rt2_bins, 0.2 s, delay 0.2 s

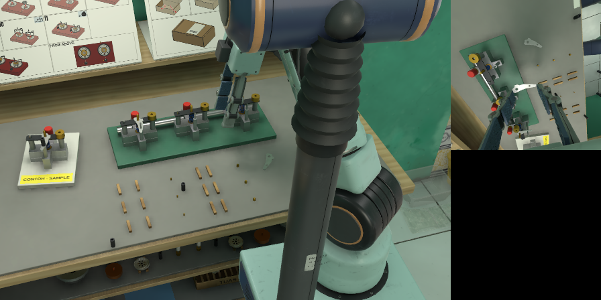R 482 94 132, -1 21 -98, -100 0 1, 54. Camera -565 379 979, 72 -20 -66, -24 -97 2

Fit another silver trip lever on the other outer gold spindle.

0 145 113 126 128 128 132 165
